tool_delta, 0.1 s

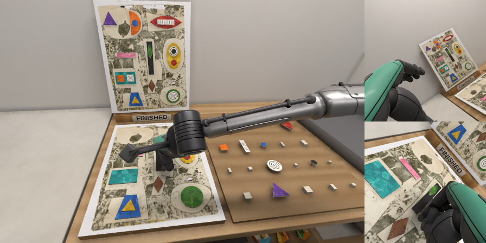R -40 380 312, 0 100 -1, -41 1 91, 0, tips 21 44 80, 18 48 125, 6 44 74, -10 40 66, -22 38 60. L -401 121 130, 37 75 56, -15 64 -76, 96, tips 15 12 123, 21 -106 124, 4 -106 125, -13 -107 122, -28 -104 102. Base. Head -9 26. Camera 424, 2 58 81, 100 -3 0

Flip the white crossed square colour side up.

R500501508499500500500t500500500i499500500m500500501r500500500l500500500 L501500500 B500500500
